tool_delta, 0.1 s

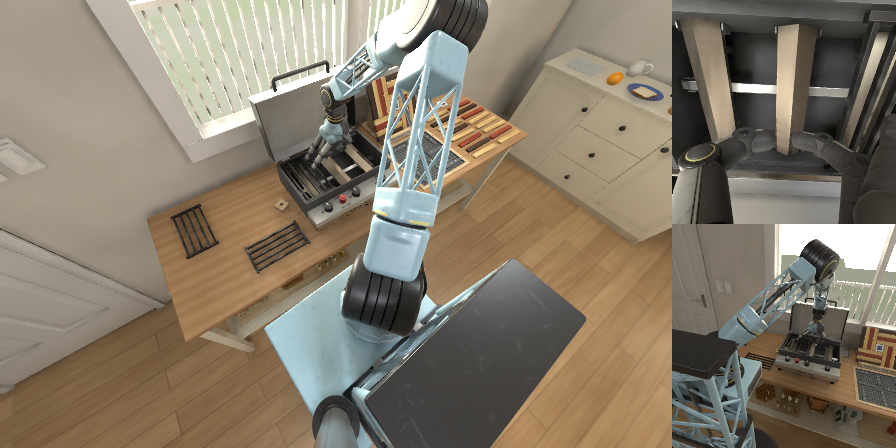R -8 765 845, -2 100 5, -83 1 -56, 19, tips 0 -22 158, 30 124 158, 0 20 160, -30 121 161. Base. Camera 955, 0 85 53, 100 0 0

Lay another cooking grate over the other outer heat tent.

R492557498500500500498t500501500i500501500m500499500r500503497 B500500500
